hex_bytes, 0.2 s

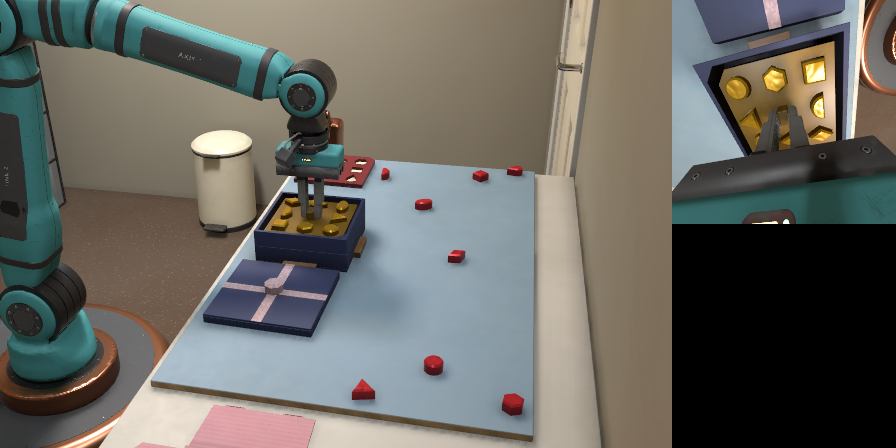R -53 611 1230, 0 100 0, -97 0 23, 14. Base. Camera 695, -1 46 89, 100 1 0

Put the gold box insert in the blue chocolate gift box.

8018008397F7802800E6B800800800
